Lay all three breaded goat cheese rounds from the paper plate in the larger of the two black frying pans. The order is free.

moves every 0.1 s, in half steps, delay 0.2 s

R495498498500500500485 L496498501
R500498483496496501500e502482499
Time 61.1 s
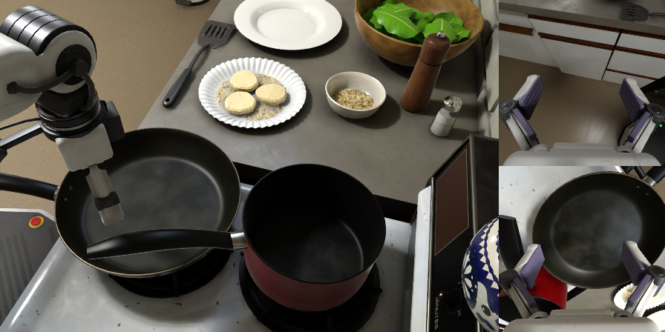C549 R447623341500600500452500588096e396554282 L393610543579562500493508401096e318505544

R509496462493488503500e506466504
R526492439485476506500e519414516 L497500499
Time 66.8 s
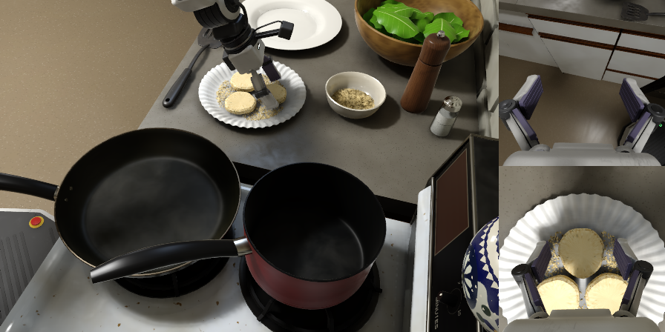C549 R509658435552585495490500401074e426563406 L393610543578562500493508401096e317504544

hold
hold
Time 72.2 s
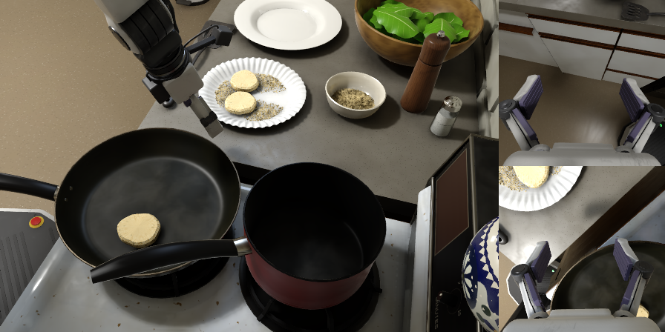C549 R477637394530593519557499418081e431514363 L393610543578562500493508401096e318504543

R529508559510474498500
R536514576514468497500
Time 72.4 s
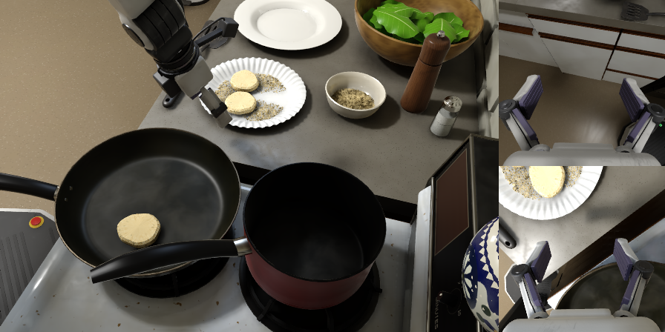C549 R479637400529593523563500422081e431516367 L393610543578562500493508401096e317504544

R538520582514466492500
R537524578513466489500
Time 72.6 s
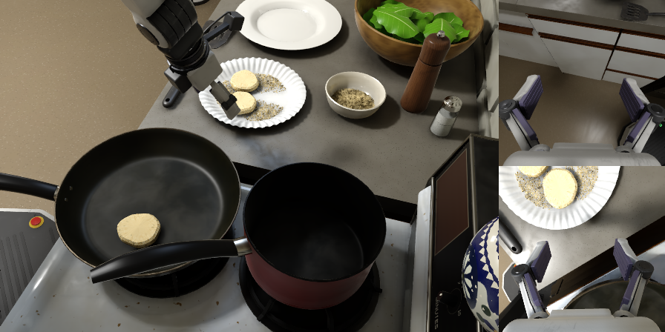C549 R482638406526592529570502429081e432519371 L393610543578562500493508401096e317504544

R533530569509472486500
R528536556508478486500
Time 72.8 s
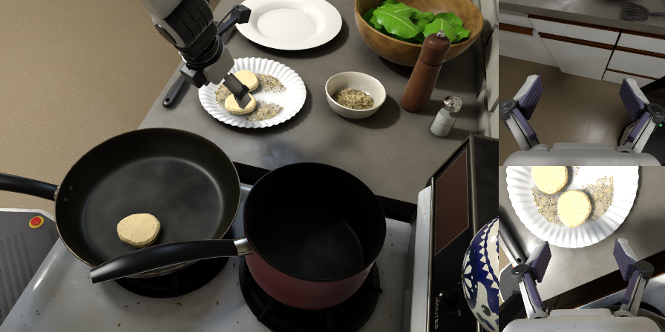C549 R486641415525590536578503438081e433524377 L393610543578562500493508401096e317504543

R519540538505488492500
R511538522
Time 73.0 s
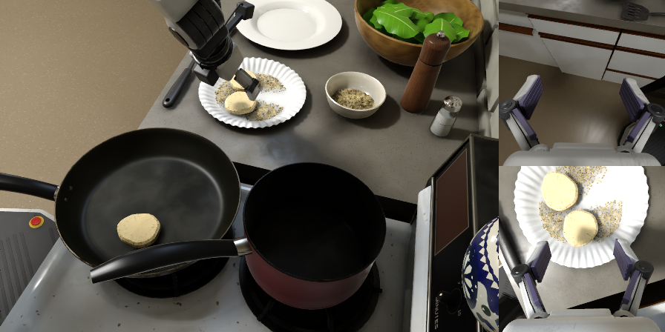C549 R489644422525588541584501446081e434529382 L393610543578562500493508401096e317504544

R505524507
R500510500
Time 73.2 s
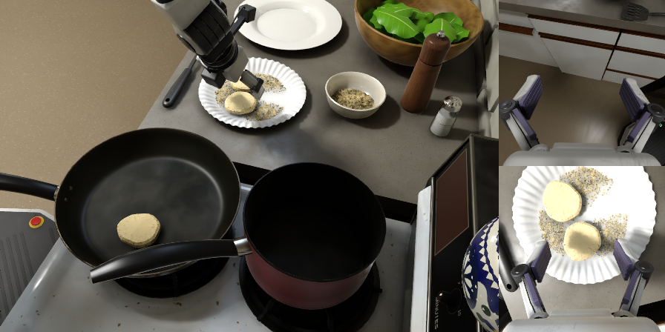C549 R491648426525587543586500449081e434535386 L393610543578562500493508401096e317504544

hold
hold
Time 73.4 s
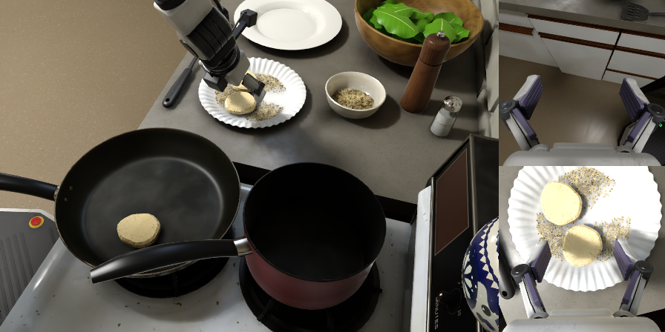C549 R492650427525587543586500449081e434539387 L393610543578562500493508401096e317504544

hold
R497500497
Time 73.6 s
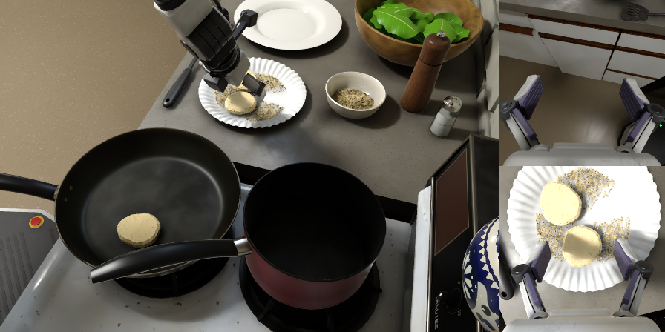C549 R492650427525587543586500449081e434539387 L393610543578562500493508401096e317504544

hold
R497500497
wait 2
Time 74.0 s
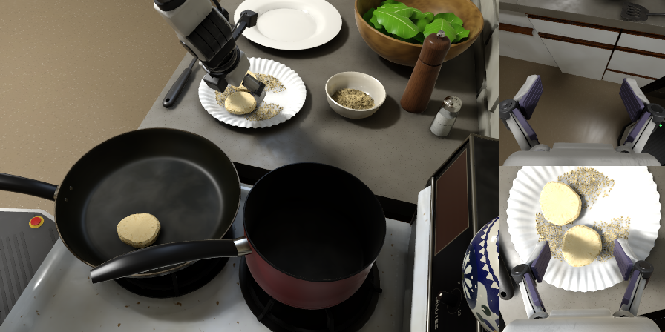C549 R492651427526587543586500449081e434539387 L393610543578562500493508401096e317504544

R497516503
R499532509
R500538506
